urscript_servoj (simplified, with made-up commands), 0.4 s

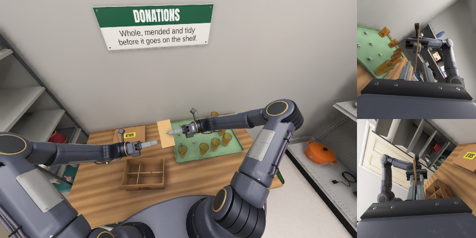R joints 43 50 33 104 46 65 -86, 442 -85 269, 0 100 0, 61 0 -79, 2. L joints 20 51 16 111 68 64 -104, 418 -1 251, 0 -100 0, -61 0 79, 30. Torso joints 587. Base. Head -15 47. Camera 50 -21 800, 65 -18 -74, -26 -96 0
right: servoj([0.7432, 0.8777, 0.5832, 1.8167, 0.8103, 1.1273, -1.4983])
right: rq_move(250)
left: servoj([0.3568, 0.8831, 0.2753, 1.9442, 1.1880, 1.1087, -1.8148])
left: rq_move(186)
set_torso([0.587])
set_base([0.000, 0.000, 0.0000])
set_head([-0.2662, 0.8250])

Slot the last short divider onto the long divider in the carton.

right: rq_move(254)
left: servoj([0.2906, 0.9293, 0.3269, 1.9349, 1.2692, 1.0225, -1.8458])
set_base([0.000, 0.000, 0.0002])
